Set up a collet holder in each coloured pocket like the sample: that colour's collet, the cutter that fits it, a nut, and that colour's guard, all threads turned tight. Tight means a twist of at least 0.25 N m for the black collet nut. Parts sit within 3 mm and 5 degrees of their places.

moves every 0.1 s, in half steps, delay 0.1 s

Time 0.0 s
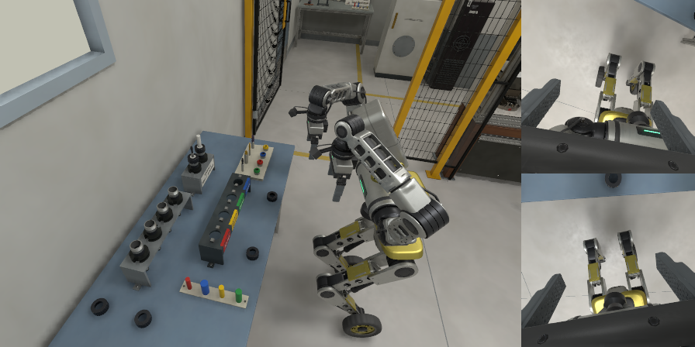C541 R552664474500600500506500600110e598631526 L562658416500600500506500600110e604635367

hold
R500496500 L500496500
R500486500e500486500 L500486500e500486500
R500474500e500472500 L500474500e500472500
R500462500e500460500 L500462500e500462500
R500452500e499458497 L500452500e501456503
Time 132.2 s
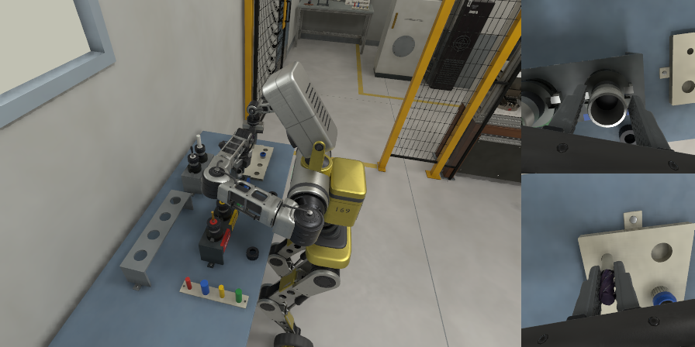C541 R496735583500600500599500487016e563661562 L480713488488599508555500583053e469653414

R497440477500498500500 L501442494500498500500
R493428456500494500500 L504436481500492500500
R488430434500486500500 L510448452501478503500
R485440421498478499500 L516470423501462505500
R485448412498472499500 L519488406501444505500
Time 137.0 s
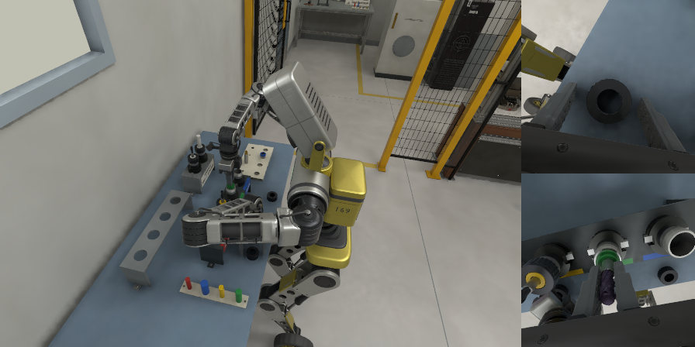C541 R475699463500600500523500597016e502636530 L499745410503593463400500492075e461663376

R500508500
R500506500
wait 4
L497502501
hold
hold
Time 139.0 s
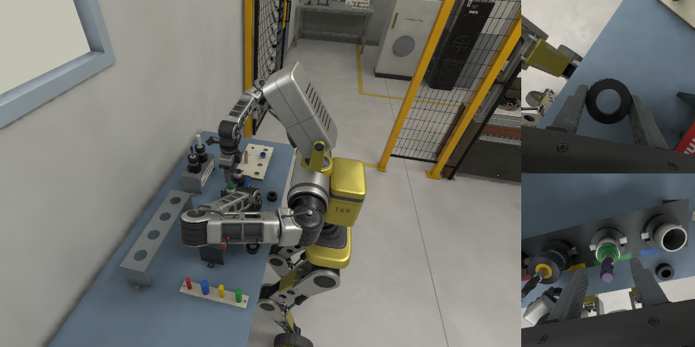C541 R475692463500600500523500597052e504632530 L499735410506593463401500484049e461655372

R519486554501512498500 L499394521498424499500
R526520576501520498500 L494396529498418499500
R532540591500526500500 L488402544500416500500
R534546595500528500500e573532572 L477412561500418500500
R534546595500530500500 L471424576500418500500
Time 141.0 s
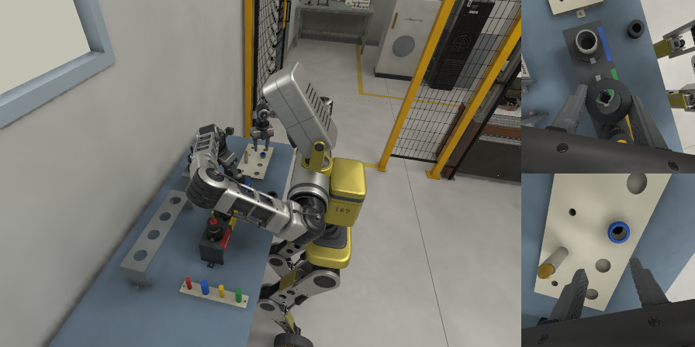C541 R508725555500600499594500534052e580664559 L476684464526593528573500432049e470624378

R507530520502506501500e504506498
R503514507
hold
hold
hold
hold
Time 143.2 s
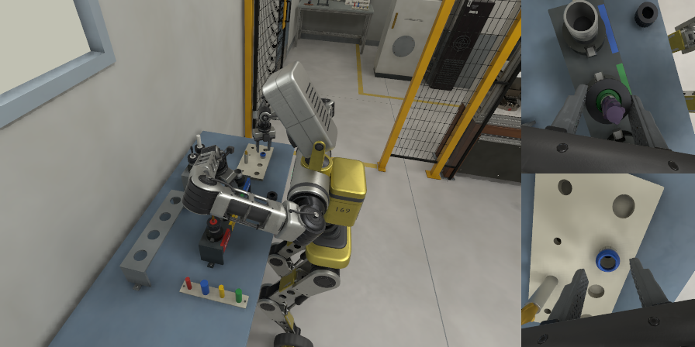C541 R510732561500600500596500529052e581666559 L476705464526593528573500432049e466632380

R500502500 L500504500497500501511
hold
L500502500500500500500
hold
L498500499495500504500
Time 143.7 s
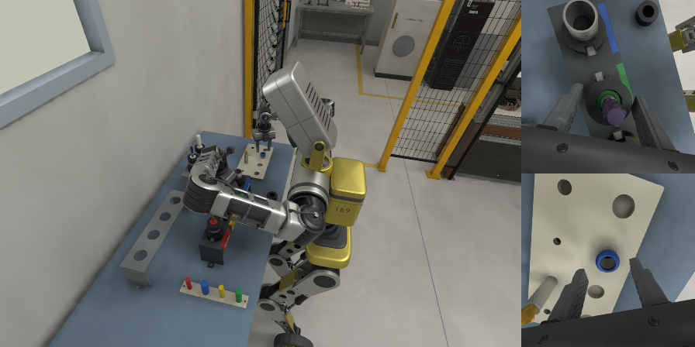C541 R510732561500600500596500529052e582666559 L476705464526593527573500432060e466632381

L498500499485498514500
L498500499477498523500
L500502500474498524500
L498502499474498524500
L497502498474498524500
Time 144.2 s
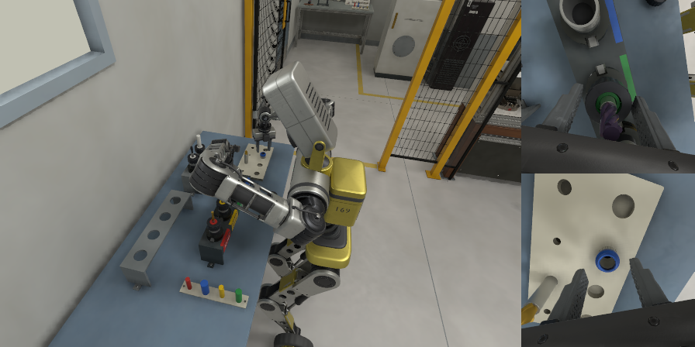C541 R510732561500600500596500529052e582666559 L475706464512598513574500432060e470625389

L498500499480500518478
hold
hold
hold
L500500500500512500500
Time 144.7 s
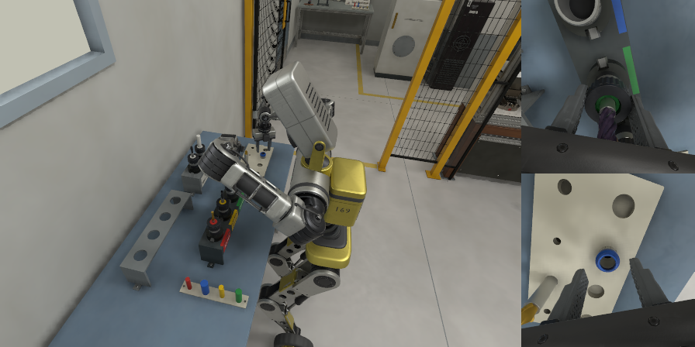C541 R510732561500600500596500529052e581666559 L475706463500600500574500433049e475620398

L500500500500536500500
L500500500500566500500
L500500500500594500500
L500500500500610500500
L500500500501614498500
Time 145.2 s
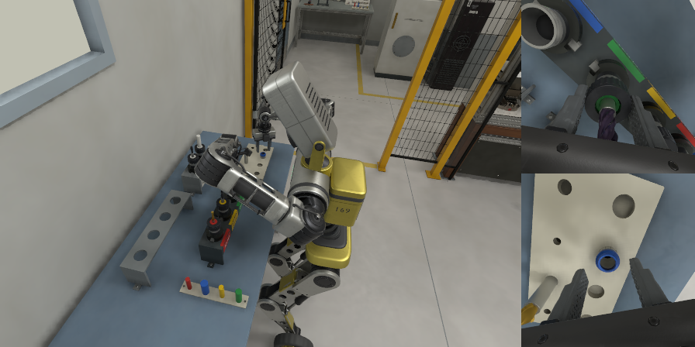C541 R510732561500600500596500529052e582666559 L475706463500600500538500407049e473624397

L500500500501614498500
L500500500500614500500
L500500500500614500500
L500500500500616500500
L500500500500616500500e491520495
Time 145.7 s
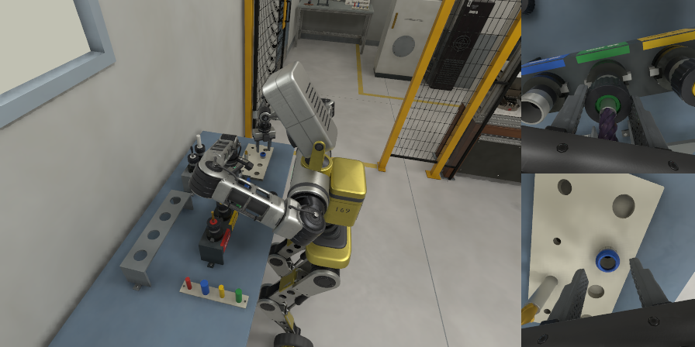C541 R510732561500600500596500529052e582666559 L475706463500600500430500428049e468632394

L500500500500616500500
L500500500500614500500
L500500500500614500500
L500502500498616499500
L500502500498616499500
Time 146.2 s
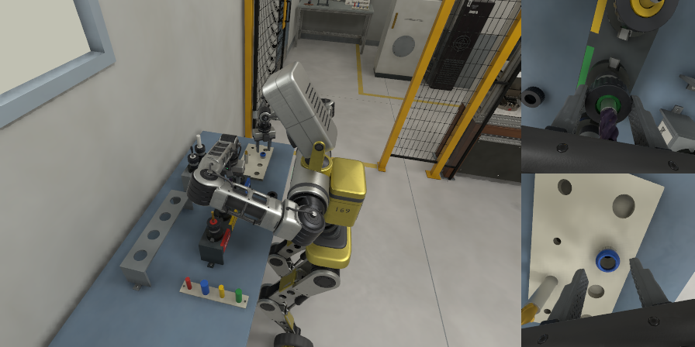C541 R510732561500600500596500529052e582666559 L475706463500600500403500525049e465638393

L500502500500614500500e496514500
L500502500501614498500
L500502500500616500500
L500502500500616500500
L500502500498616499500
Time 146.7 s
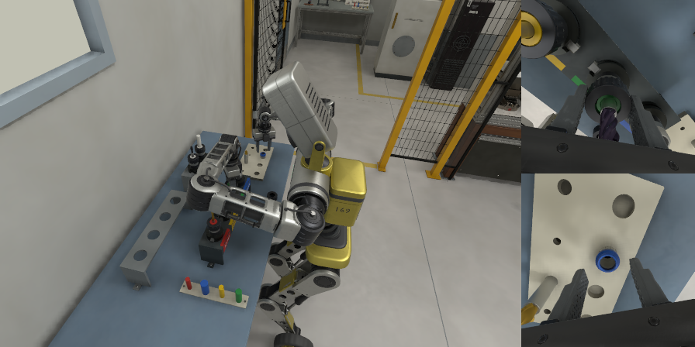C541 R510732561500600500596500529052e582666559 L475706463500600500475500597049e464643392

L500502500498614499500
L500502500498614499500
L500502500500616500500e499508502
L500502500500604500500
L500502500500582500500
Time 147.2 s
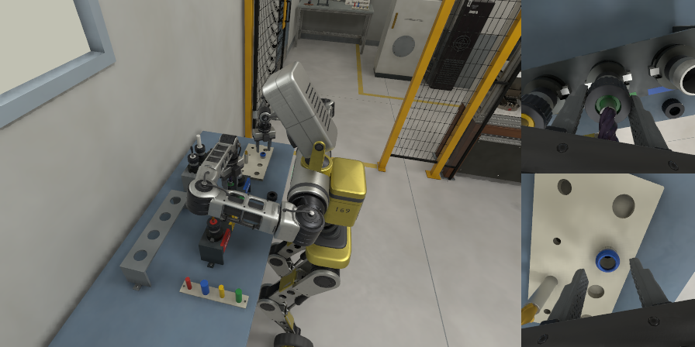C541 R510732561500600500596500529052e582666559 L475706463500600500571500570049e463647392

L500502500500552500500
L500502500500524500500
hold
hold
L500502500500500500511
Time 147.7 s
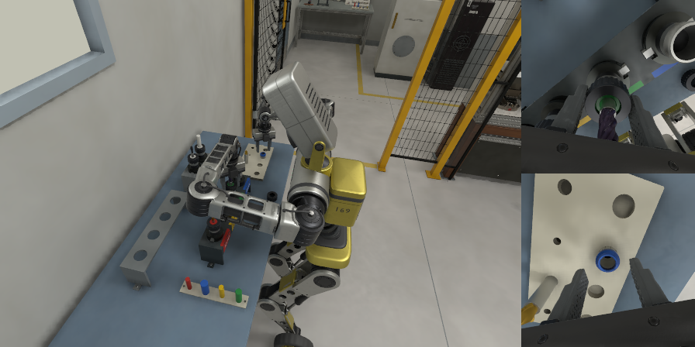C541 R510732561500600500596500529052e582666559 L475706463500600500590500544049e463648392

hold
hold
hold
L500500500500494500500
L500500500500474500500
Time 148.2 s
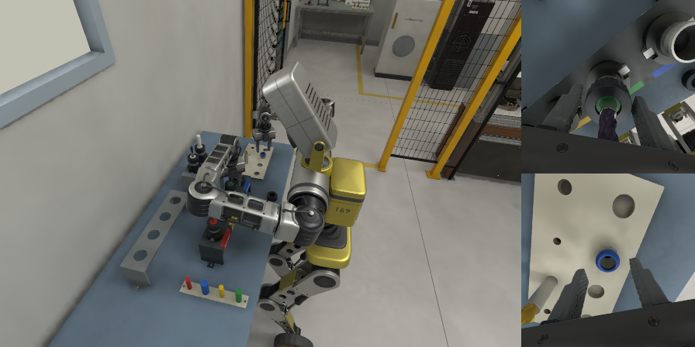C541 R510732561500600500596500529052e582666559 L475706463500600500590500544060e463648392

L500500500500450500500
L500498500500420500500
L500498500500398500500
L500500500500388500500
L500500500500388500500e503484502
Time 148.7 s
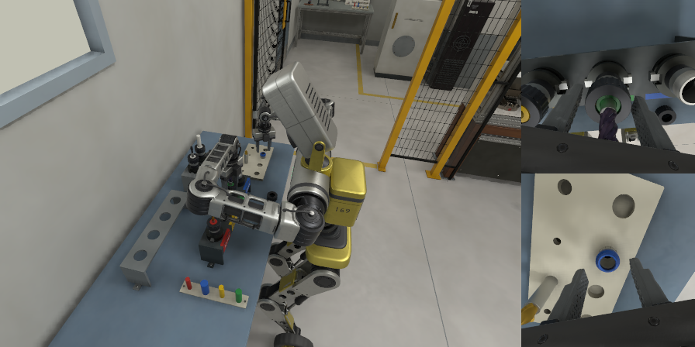C541 R510732561500600500596500529052e582666559 L475706463500600500544500590060e463647392

L500500500500388500500
L500500500500386500500
L500500500500386500500
L502500501500386500500e506478501
L500500500500386500500
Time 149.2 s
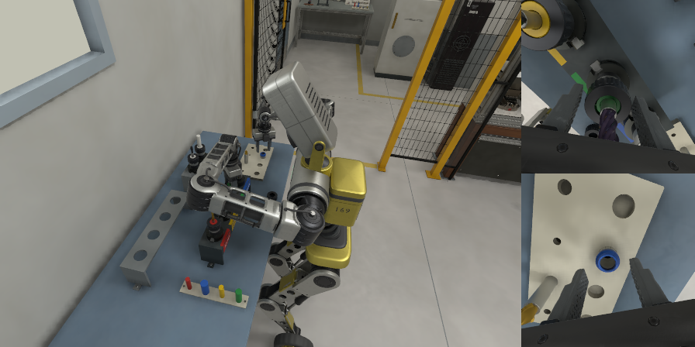C541 R510732561500600500596500529052e582666559 L475706463500600500445500584060e464643393

L500500500500386500500
L500500500500386500500
L500500500500386500500
L500498500499386502500
L500498500499386502500e511472504
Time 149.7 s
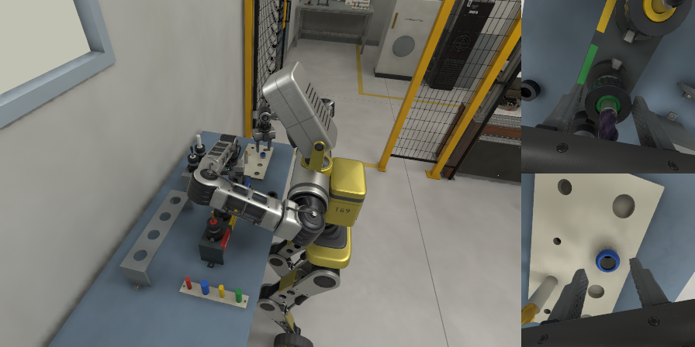C541 R510732561500600500596500529052e582666559 L475706463500600500400500494060e465638393

L500500500502386501500
L500500500502388501500
L500500500500388500500
L500500500500386500500
L500500500500386500500e515470509
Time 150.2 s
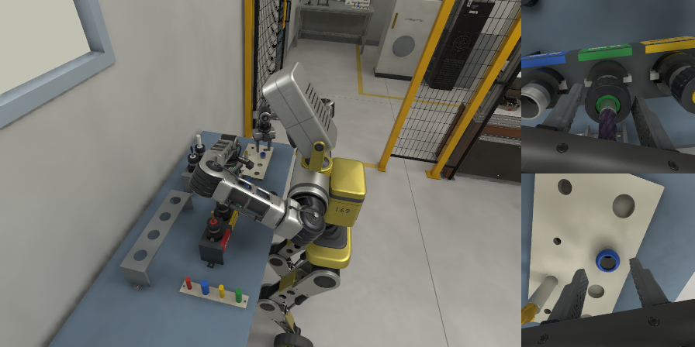C541 R510732561500600500596500529052e582666559 L475706463500600500455500411060e468632394

L500498500500390500500
L500498500500408500500
L500500500500432500478
L500500500500462500500
L500500500
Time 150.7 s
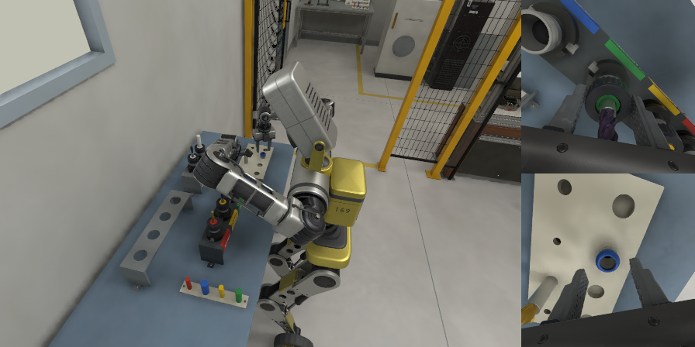C541 R510732561500600500596500529052e582666559 L475706463500600500534500406050e472625396

hold
L500500500500506500500
L500500500500526500500
L500500500500550500500
L500500500500580500500
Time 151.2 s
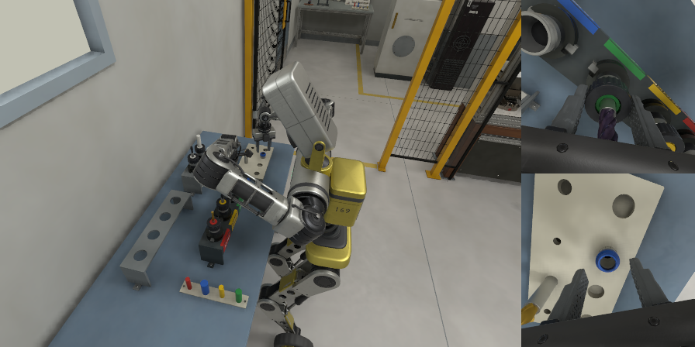C541 R510732561500600500596500529052e582666559 L475706463500600500524500403049e472625396

L500500500500602500500
L500500500500612500500
L500500500500616500500
L500500500500616500500
L500500500500614500500e492520498
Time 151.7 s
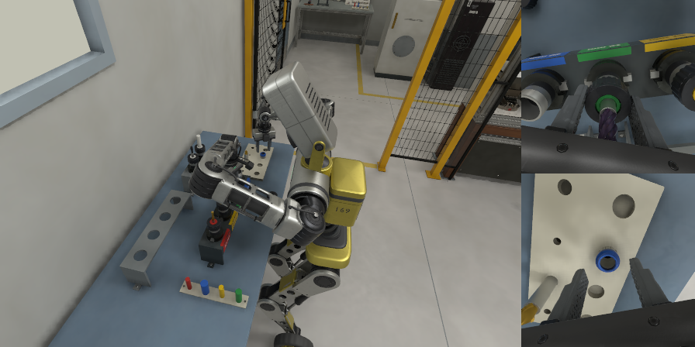C541 R510732561500600500596500529052e582666559 L475706463500600500434500424049e468632394

L500500500500614500500
L500500500500616500500
L500500500500616500500
L500500500500614500500
L500500500500614500500
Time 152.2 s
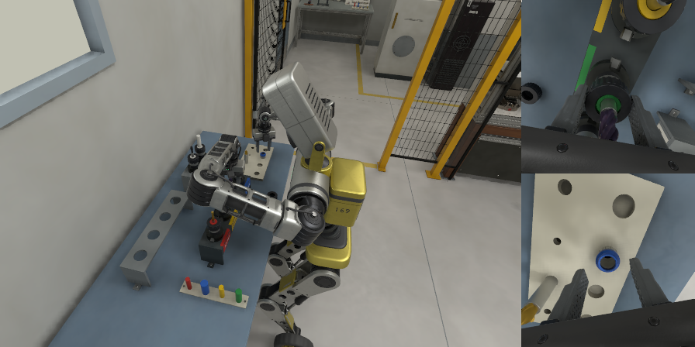C541 R510732561500600500596500529052e582666559 L475706463500600500402500520049e465638393

L500500500500616500500e496514500
L500500500500616500500
L500500500500616500500
R500500500 L500500500500616500500
L500500500500614500500
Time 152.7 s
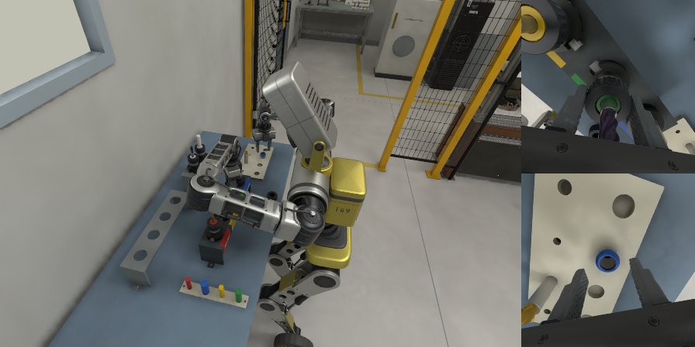C541 R510732561500600500596500529052e582666559 L475706463500600500469500595049e464643392

L500500500500614500500
L500500500500616500500
L500500500500616500500e499508502
L499500502500614500500
L499500502500614500500
